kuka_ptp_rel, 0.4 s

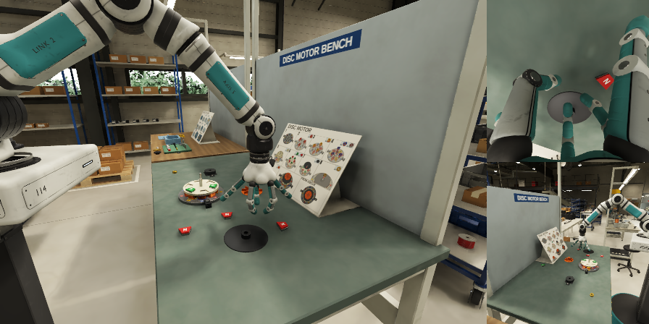R joints -11 47 90 0 43 105, 638 110 57, -1 0 -100, -8 -100 0, 45, tips 0 -31 146, 110 -36 132, 18 25 147, -18 24 146, -113 -37 129. Torso joints 762. Base. Camera 478 -500 389, 17 94 -28, 98 -19 -1

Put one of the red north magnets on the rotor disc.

PTP_REL {A1 4.60, A2 7.58, A3 -11.85, A4 0.15, A5 4.27, A6 3.08}
GRIP(45.2)
